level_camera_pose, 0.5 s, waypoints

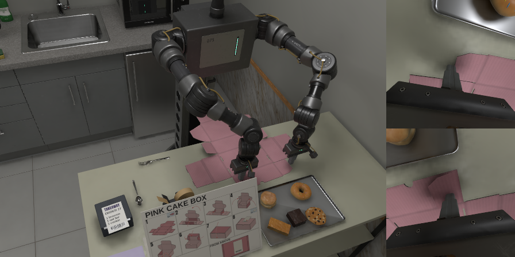R 270 1174 852, 0 100 0, -93 0 -38, 0. L 519 1176 954, 0 100 0, -93 0 -38, 0. Base. Camera 1194, 3 71 70, 100 -5 0
R568793463500600500407500462000 L630794489500600500407500462000 B500500500

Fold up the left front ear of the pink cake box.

R567796463501600500407501462000 L626796487500600500407500462000
